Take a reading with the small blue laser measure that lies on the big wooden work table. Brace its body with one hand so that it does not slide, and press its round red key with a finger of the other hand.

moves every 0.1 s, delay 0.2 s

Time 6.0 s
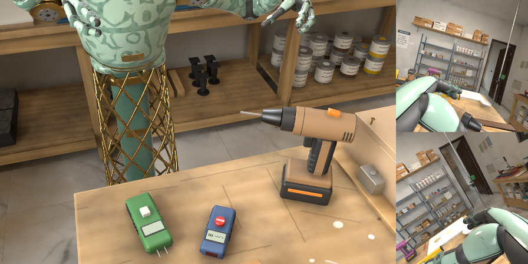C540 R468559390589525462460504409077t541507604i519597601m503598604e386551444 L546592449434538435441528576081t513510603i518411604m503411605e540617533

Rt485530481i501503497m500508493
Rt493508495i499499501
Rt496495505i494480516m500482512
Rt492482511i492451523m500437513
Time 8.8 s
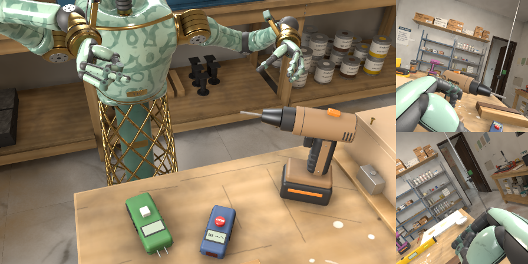C540 R468590390589525462460504409000t517538567i515540605m505536563e386581443 L546623449434538435441528576081t513510603i518411604m503411605e539647533

hold
hold
L499500500
R500503500499499501500 L498501498500499500500
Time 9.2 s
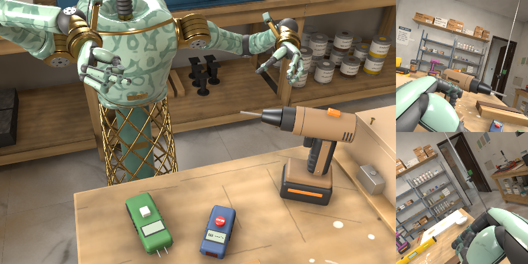C540 R468591390589525462460504409000t517538567i515540605m505536563e386582444 L546623449434538435441528576081t513510603i518411604m503411605e540649533

R503508499498498503500 L494505494502498500500
R506514497496496505500 L491509488503496500500
R509519494494494507500 L488512481505493500500
R512523493493492509500 L485514476506492500500
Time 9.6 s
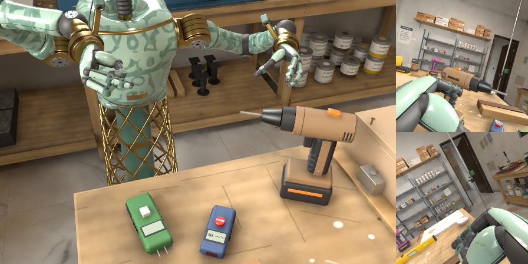C540 R469593390589527463462500408000t517538567i515540605m505536563e387583443 L545625447436539434439527575081t513510603i518411604m503411605e540648533

R514526493492491510500 L482516473507491500500
R515529492491491511500 L481517471507491500500
R515529492491491511500 L480516470507491500500
R516529493491491511500 L480515470507490500500
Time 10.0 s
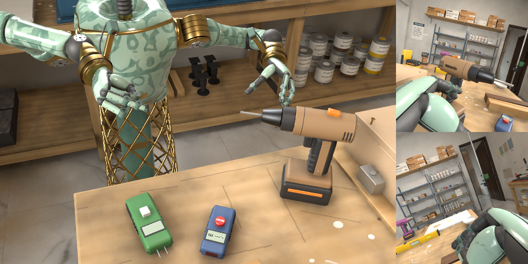C540 R476604386589536470474485405000t517538567i515540605m505536563e390586438 L538632436444545431430520569081t513510603i518411604m503411605e543642533

R516529492491491511500 L481514470507490500500
R516529492491490511500 L482513470507490500500
R516529493491490511500 L483513470508490500500
R515529493491491511500 L483513469508490500500
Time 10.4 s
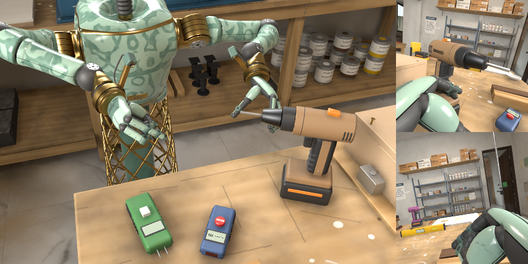C540 R483617382585547477492469405000t517538567i515540605m505536563e396591432 L530639422454554429421512561081t513510603i518411604m503411605e552630521

R515528493490491511500 L482513468507490500500
R516528493491490511500 L481514468507491500500
R516529493491490512500 L481515469508491500500
R516528493491491511500 L482514471508491500500
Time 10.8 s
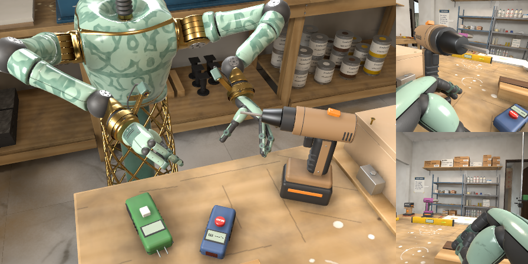C540 R491630379579559482511456411000t517538567i515540605m505536563e403598427 L524646408465562430413506549081t513510603i518411604m503411605e551604495

R515525494492492510500 L484514473507492500500
R513523495492492509500 L487513476507493499500
R511520496493493508500 L489511480506494499500
R509516497495495507500 L491509484505495499500
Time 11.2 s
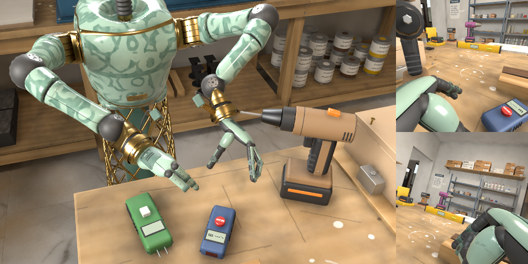C540 R498643375571569484531449419000t517538567i515540605m505536563e412605424 L517653395474570434408501538081t513510603i518411604m503411605e539599473

R506512499496497505500 L494507488503496500500
R504508500497498503500 L496504493502497500500
L497502498
hold
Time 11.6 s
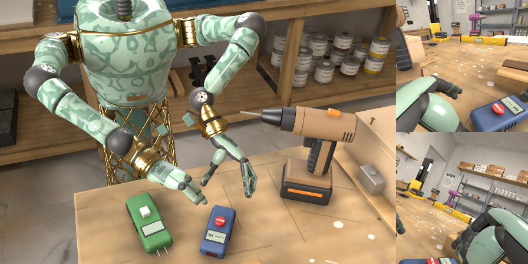C540 R501650373565574483542447426000t517538567i515540605m505536563e417611423 L514657388479575437405499531081t513510603i518411604m503411605e530599464

hold
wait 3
R498499503 L499500502
hold
L499499502
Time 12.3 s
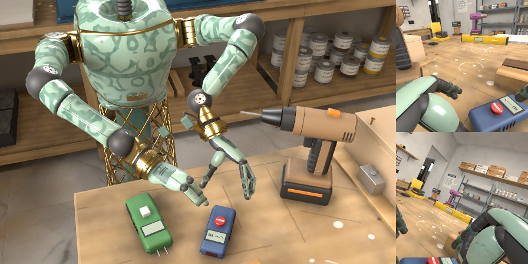C540 R502650373565575483542447426000t517538567i515540605m505536563e418612423 L514657388479575438405499530081t513510603i518411604m503411605e529600462

hold
R499499502
L499500501t500498501i500502501m500502500
R500500502 L498505497t500490501i500510501m500511500
R501501501 L498512492t500489501i500511501m500512500
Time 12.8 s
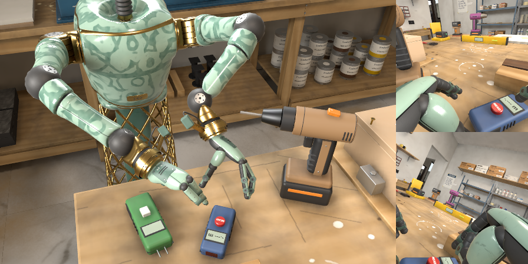C540 R502650374565575483542447426000t517538567i515540605m505536563e418612423 L514657388479575438405499530081t513510603i518411604m503411605e529600462

R502502501 L498517489t500487500i500512500m500512500
R503503501 L498518489t500489500i500510500m500512500
R504504501 L498514491t500488500i500511500m500512500
R504505502 L498510494t500496500i500501500m500501500
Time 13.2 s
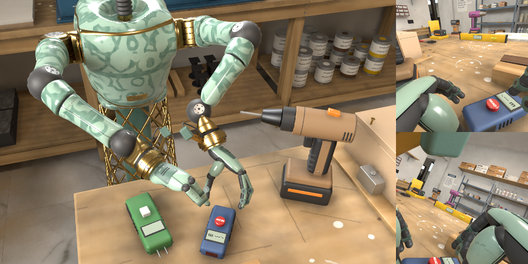C540 R503651373565575483542447426000t517538567i515540605m505536563e419612424 L513663384479575438405499530061t513497605i518424605m503424605e527603459

R504505502 L498506498t500491500i500504500m500501500
R505505502 Lt500485498i500508499m500502499
R505505502 L499500501t501479496i500514498m500507498
R505504501 Lm500507499
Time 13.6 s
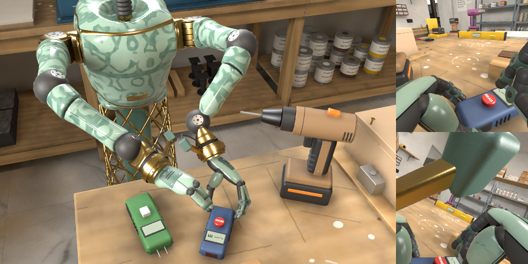C540 R505653373565575483542447426000t517538567i515540605m505536563e421615424 L513667381479575438405499531047t513489605i518430606m503429605e525607457

R505504501 Lt501480496i499515498m500509499
R504503501 Lm500508499
R502503502
R502503503
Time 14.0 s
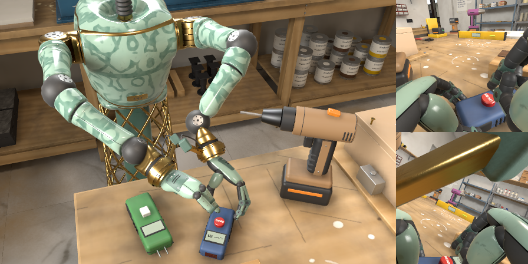C540 R508655373565575483542447426000t517538567i515540605m505536563e425618424 L513667381479575438405499531045t513488604i518431605m503430605e525607456

hold
hold
hold
hold
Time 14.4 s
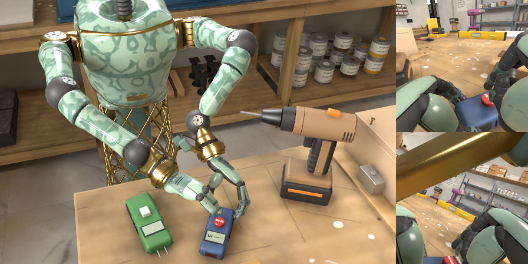C540 R509657373565575483542447426000t517538567i515540605m505536563e426619425 L513667381479575438405499531045t513488604i517431605m503430605e525607457

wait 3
R498504502500499500500
R498509501
R497512501
R498511502
R498508502
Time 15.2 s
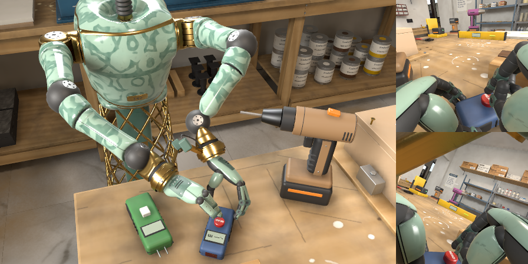C540 R509659372565575484543447427000t517538567i515540605m505536563e426622424 L513667381479575438405499531045t513488604i517431605m503430605e525607457

R499505503
hold
R499498503
R499489502
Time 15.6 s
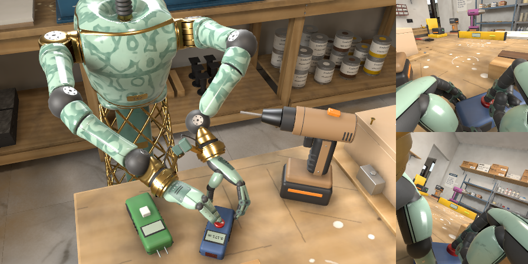C540 R509663372565574484543447427000t517538567i515541605m505536563e426625425 L513667381479575438405499530045t513488604i517431605m503430605e525607456

R497479503i499499500
R487471506
R478469508
R482480506
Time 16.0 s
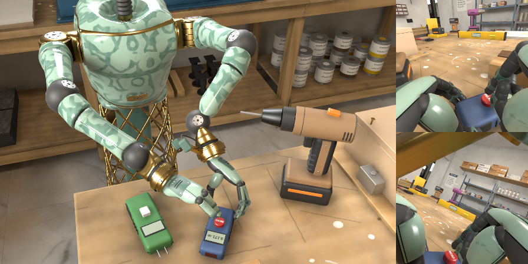C540 R508657373565575484543447427000t517538567i514540605m505536563e426621424 L513667381479575438405499531045t513488604i517431605m503431605e525607456

Ri500501500
hold
R500500502
hold
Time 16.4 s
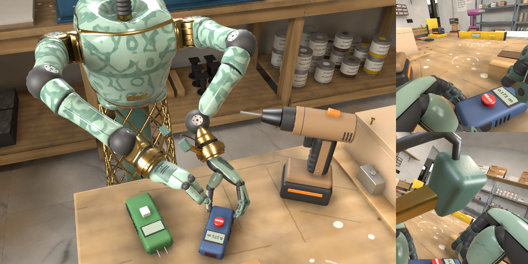C540 R503650374565575484543447427000t517537567i515539604m505536563e419612424 L513667381479575438405499531045t512488604i517431605m503431605e525607456

R497497503i500501500 Lt502484498i500511499m500506499
R488487504 Lt501495500i500504500m500502500
R478475506i500501500 Lt500501500i500499500m500499500
R470467509i500501500 Lt500502500i500498500m500498500
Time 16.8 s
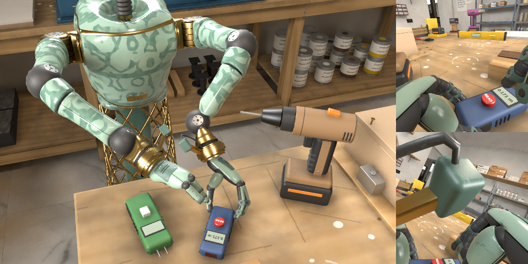C540 R502649374565575484543447427000t517537567i515538604m505536563e419611424 L513667381479575438405499531045t513488604i518431605m503430605e525607457

R468464510 L499499502t500503500i500496500m500496500
R473470508500500500500i500501500 L501494506t500504500i500496500m500495500
R482479506 L503488511t500512500i500489500m500488500
R491490504 L504482516t500519499i500484499m500484500
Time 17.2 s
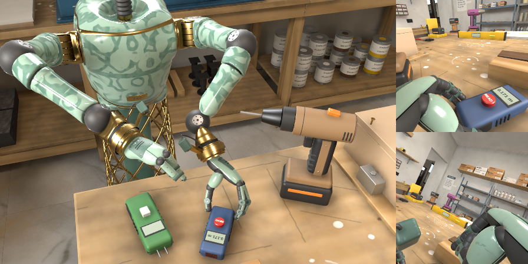C540 R490635377565574484542447427000t517537567i515538604m505536563e407599427 L513666381479575438405499531051t513491605i518428605m503428605e525607457

Ri500501500 L506476521e514486516
L505475528
L503477534
R500499502 L502477540
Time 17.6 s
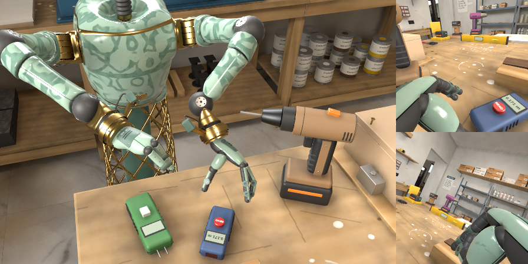C540 R486632378565574484543447427000t517537567i515537604m505536563e403594429 L515657388479575437405499531081t513509604i518411604m503412605e530601462

L501476542
L501480535
L500487524
L500494512
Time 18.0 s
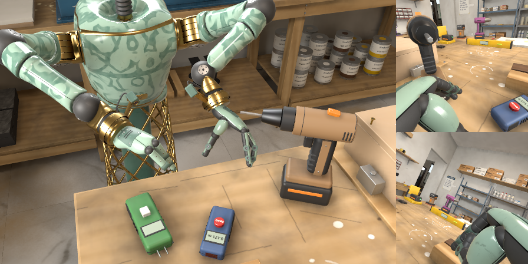C540 R487631378565575484543447427000t517537567i515537604m505536563e403594429 L516647405479575437405499531081t513511603i518411604m503411605e537593474

hold
L499500501
hold
hold
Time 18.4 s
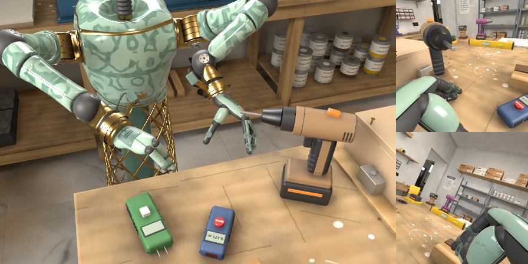C540 R487631378565575484543447427000t517537567i515537604m505536563e403595429 L516645409479575438405499530081t513511603i518411604m503411605e539591480

hold
hold
hold
hold
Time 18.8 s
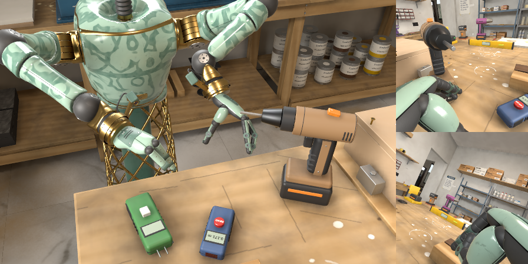C540 R487631378565575484543447427000t517537567i515537604m505536563e403594429 L516645409479575438405499531081t513511603i518411604m503411605e539591480

hold
hold
hold
hold
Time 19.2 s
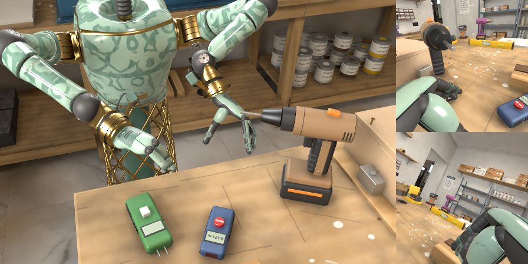C540 R487631378565575484543447427000t517537567i515537604m505536563e403594429 L516645409479575438405499531081t513511603i518411604m503411605e539591480

hold
hold
hold
hold
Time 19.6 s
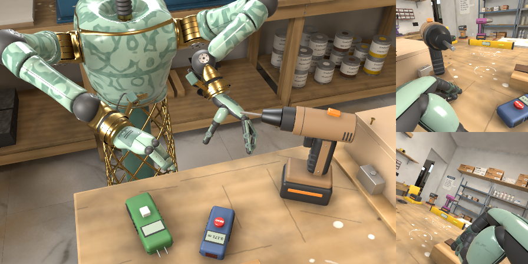C540 R487631378565575484543447427000t517537567i515537604m505536563e403594429 L516645409479575438405499531081t513511603i518411604m503411605e539591480

done
